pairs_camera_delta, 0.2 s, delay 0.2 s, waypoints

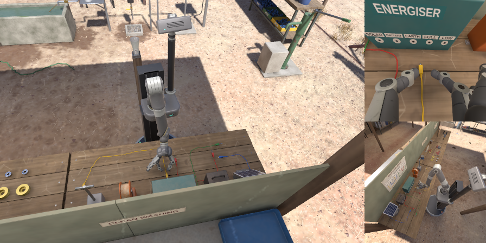R -128 347 1603, 2 99 16, -98 5 -17, 28, tips 0 -27 176, 30 125 157, 0 24 178, -30 122 159. Camera 1554, 6 -62 -79

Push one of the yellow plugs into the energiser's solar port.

position x=+6 y=+2 z=+4 rotation rx=-1.0 ry=+0.7 rz=-1.2 grip=-1 thumb thumb_x=+0 thumb_y=+0 thumb_z=+0 index index_x=+0 index_y=+0 index_z=+0 middle middle_x=+0 middle_y=-1 middle_z=+0 ring ring_x=+0 ring_y=+4 ring_z=-3
